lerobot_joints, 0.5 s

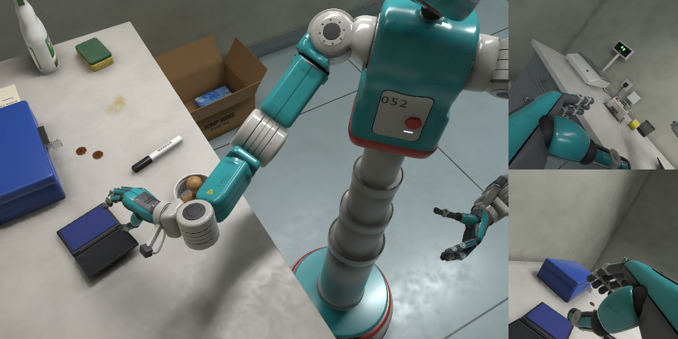R joints 53 24 -10 47 -54 -91 107, 397 -434 163, 15 -70 -70, -44 -68 58, 34, tips 10 9 82, 14 53 83, 3 53 83, -8 53 80, -18 55 72. L joints -29 53 -14 128 45 14 87, 261 105 141, 31 -94 10, -95 -30 11, 63, tips 10 8 81, 14 -69 82, 3 -70 83, -8 -70 80, -19 -69 68. Torso joints 465. Camera 749 -84 859, -58 -17 -79, -28 96 -1
{"right_j1.pos": 52.7, "right_j2.pos": 24.4, "right_j3.pos": -10.4, "right_j4.pos": 47.4, "right_j5.pos": -54.2, "right_j6.pos": -90.8, "right_j7.pos": 107.2, "right_grip.pos": 53, "right_thumb_x.pos": 10.0, "right_thumb_y.pos": 9.4, "right_thumb_z.pos": 82.0, "right_index_x.pos": 13.9, "right_index_y.pos": 53.0, "right_index_z.pos": 82.9, "right_middle_x.pos": 2.6, "right_middle_y.pos": 53.2, "right_middle_z.pos": 82.7, "right_ring_x.pos": -8.4, "right_ring_y.pos": 53.3, "right_ring_z.pos": 80.1, "right_little_x.pos": -18.0, "right_little_y.pos": 54.5, "right_little_z.pos": 72.4, "left_j1.pos": -29.5, "left_j2.pos": 52.8, "left_j3.pos": -13.9, "left_j4.pos": 127.5, "left_j5.pos": 45.2, "left_j6.pos": 14.3, "left_j7.pos": 86.6, "left_grip.pos": 100, "left_thumb_x.pos": 9.9, "left_thumb_y.pos": 7.6, "left_thumb_z.pos": 81.4, "left_index_x.pos": 13.9, "left_index_y.pos": -69.4, "left_index_z.pos": 82.1, "left_middle_x.pos": 2.6, "left_middle_y.pos": -69.7, "left_middle_z.pos": 82.7, "left_ring_x.pos": -8.3, "left_ring_y.pos": -70.2, "left_ring_z.pos": 80.2, "left_little_x.pos": -18.6, "left_little_y.pos": -68.6, "left_little_z.pos": 67.6, "t1.pos": 465.2}

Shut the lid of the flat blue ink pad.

{"right_j1.pos": 51.7, "right_j2.pos": 23.4, "right_j3.pos": -6.9, "right_j4.pos": 49.7, "right_j5.pos": -57.0, "right_j6.pos": -90.2, "right_j7.pos": 106.0, "right_grip.pos": 53, "right_thumb_x.pos": 10.1, "right_thumb_y.pos": 9.2, "right_thumb_z.pos": 82.1, "right_index_x.pos": 13.9, "right_index_y.pos": 52.9, "right_index_z.pos": 82.9, "right_middle_x.pos": 2.8, "right_middle_y.pos": 52.5, "right_middle_z.pos": 82.7, "right_ring_x.pos": -8.5, "right_ring_y.pos": 53.1, "right_ring_z.pos": 80.1, "right_little_x.pos": -18.0, "right_little_y.pos": 55.4, "right_little_z.pos": 72.2, "left_j1.pos": -28.7, "left_j2.pos": 54.2, "left_j3.pos": -15.5, "left_j4.pos": 127.4, "left_j5.pos": 48.9, "left_j6.pos": 16.5, "left_j7.pos": 82.6, "left_grip.pos": 100, "left_thumb_x.pos": 9.9, "left_thumb_y.pos": 7.6, "left_thumb_z.pos": 81.4, "left_index_x.pos": 13.9, "left_index_y.pos": -69.4, "left_index_z.pos": 82.1, "left_middle_x.pos": 2.6, "left_middle_y.pos": -69.7, "left_middle_z.pos": 82.7, "left_ring_x.pos": -8.3, "left_ring_y.pos": -70.2, "left_ring_z.pos": 80.2, "left_little_x.pos": -18.6, "left_little_y.pos": -68.6, "left_little_z.pos": 67.6, "t1.pos": 414.9}
